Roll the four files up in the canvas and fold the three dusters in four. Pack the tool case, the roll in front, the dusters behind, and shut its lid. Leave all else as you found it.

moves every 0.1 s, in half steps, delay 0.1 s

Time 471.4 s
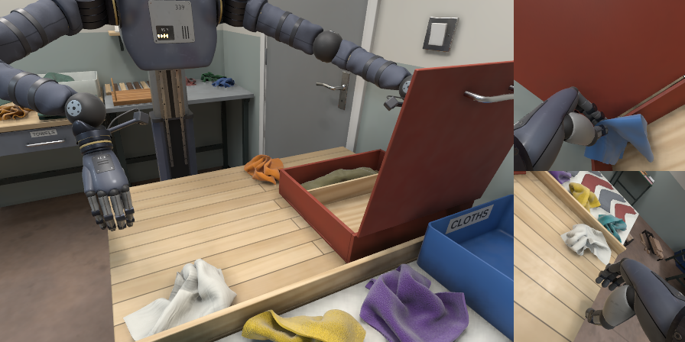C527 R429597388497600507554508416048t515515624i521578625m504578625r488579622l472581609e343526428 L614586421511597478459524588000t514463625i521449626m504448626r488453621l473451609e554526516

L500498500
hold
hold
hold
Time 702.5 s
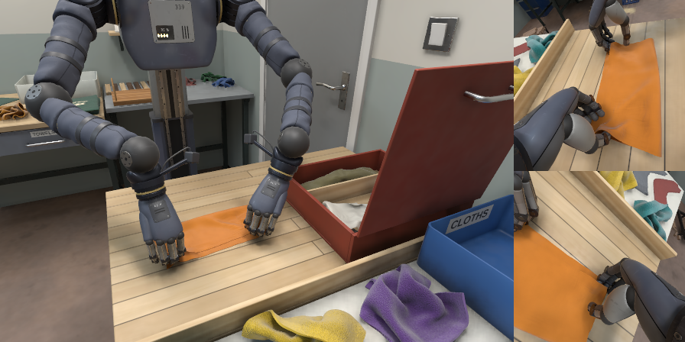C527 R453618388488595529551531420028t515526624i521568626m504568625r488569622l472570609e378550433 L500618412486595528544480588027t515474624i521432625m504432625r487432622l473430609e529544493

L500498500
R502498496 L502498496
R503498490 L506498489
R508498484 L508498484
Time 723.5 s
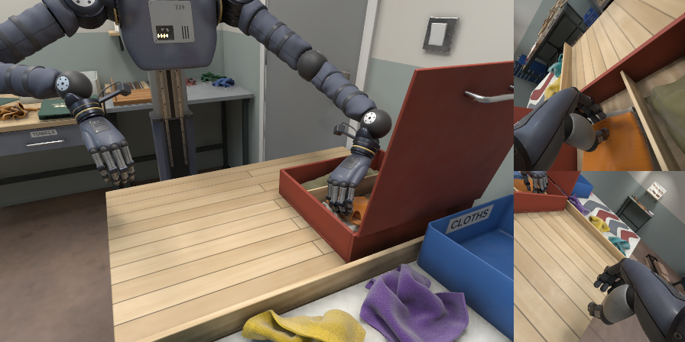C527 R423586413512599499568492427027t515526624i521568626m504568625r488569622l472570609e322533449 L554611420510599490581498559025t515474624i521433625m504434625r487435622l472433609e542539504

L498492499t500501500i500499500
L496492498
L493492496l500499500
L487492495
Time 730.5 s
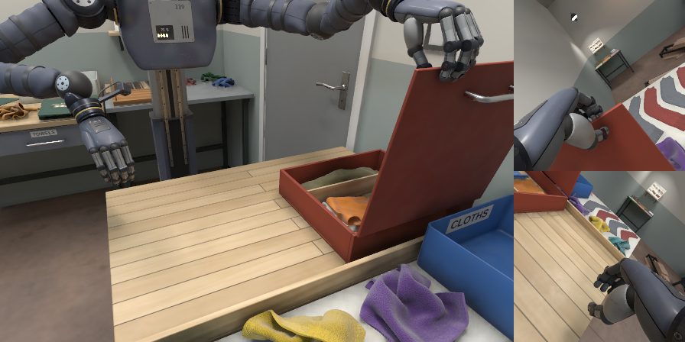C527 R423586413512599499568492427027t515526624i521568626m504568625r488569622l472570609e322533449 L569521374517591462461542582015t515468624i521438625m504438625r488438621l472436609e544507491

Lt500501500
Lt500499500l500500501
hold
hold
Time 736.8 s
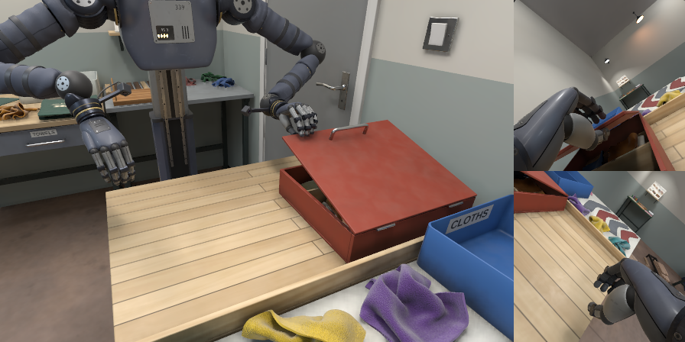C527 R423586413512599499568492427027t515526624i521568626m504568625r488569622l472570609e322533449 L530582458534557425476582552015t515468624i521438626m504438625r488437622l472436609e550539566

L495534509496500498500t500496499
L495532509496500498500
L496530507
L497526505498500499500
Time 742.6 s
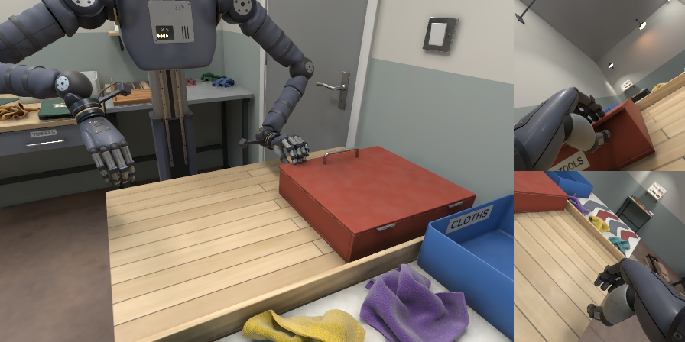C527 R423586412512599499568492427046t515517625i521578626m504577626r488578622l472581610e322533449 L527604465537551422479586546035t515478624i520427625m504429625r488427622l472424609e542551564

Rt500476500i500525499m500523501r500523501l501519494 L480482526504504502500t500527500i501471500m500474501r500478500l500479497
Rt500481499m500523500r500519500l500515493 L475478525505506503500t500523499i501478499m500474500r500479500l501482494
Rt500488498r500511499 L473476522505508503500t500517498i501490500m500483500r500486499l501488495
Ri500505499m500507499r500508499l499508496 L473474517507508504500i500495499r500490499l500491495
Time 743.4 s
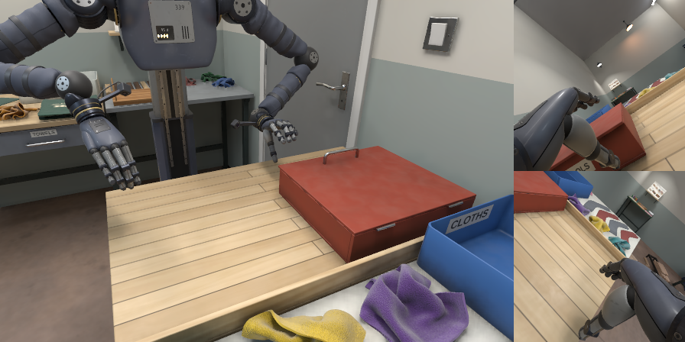C527 R423586413512599499568492427096t515488623i521606624m504606626r487607622l472604602e322533449 L514593472525561425482579558096t515512623i521398625m504394625r487394621l473398603e547542570

L470468498510510503500
L472470497510510503500
L472470497510512503500
L471470496510512503500
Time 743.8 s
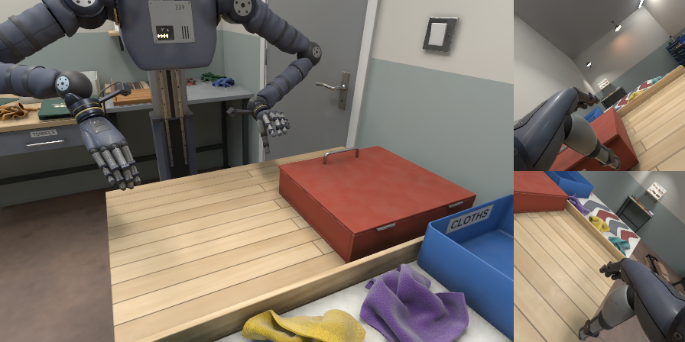C527 R423586413512599499568492427096t515488623i521606624m504606626r487607622l472604602e322533449 L508586471518567428485574565096t515512623i521398625m504394625r487394621l473398603e549538571

L471470496510510503500
L477476497508508502500
L483482498505506503500
L491490500504504502500
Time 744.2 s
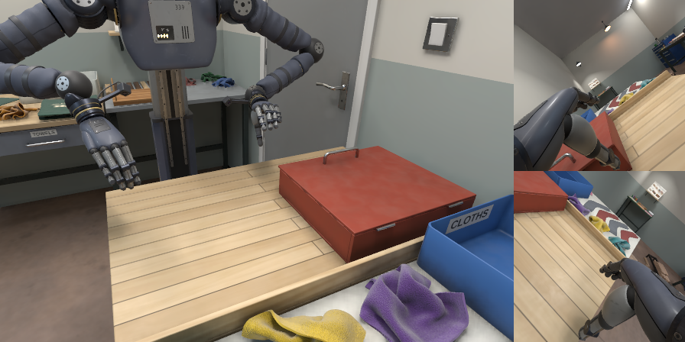C527 R423586413512599499568492427096t515488623i521606624m504606626r487607622l472604602e322533449 L503582470513571431487570570096t515512623i521398625m504394625r487394621l473398603e551535571

hold
hold
hold
hold
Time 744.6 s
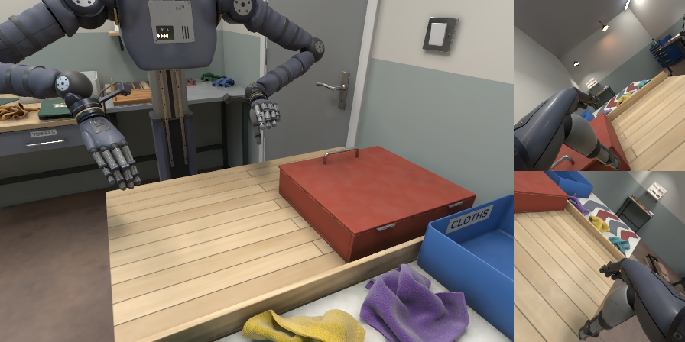C527 R423586413512599499568492427096t515488623i521606624m504606626r487607622l472604602e322533449 L503582471512572431488570570096t515512623i521398625m504394625r487394621l473398603e551535571

hold
hold
hold
hold
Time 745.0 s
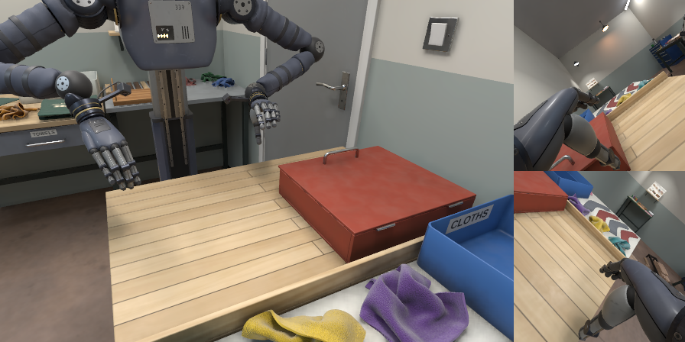C527 R423586413512599499568492427096t515488623i521606624m504606626r487607622l472604602e322533449 L503582471512571431488570570096t515512623i521398625m504394625r487394621l473398603e551535571

hold
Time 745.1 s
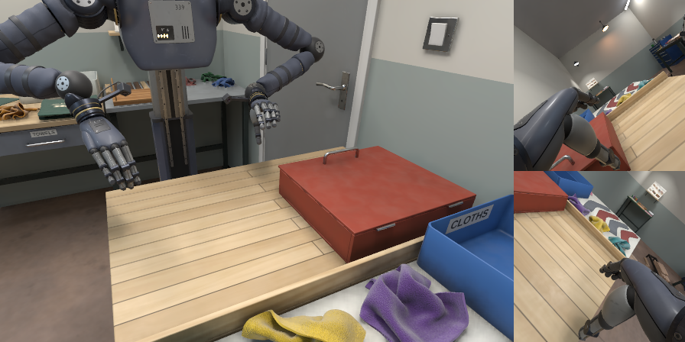C527 R423586413512599499568492427096t515488623i521606624m504606626r487607622l472604602e322533449 L503582471512571431488570570096t515512623i521398625m504394625r487394621l473398603e551535571

hold
hold
hold
hold
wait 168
done
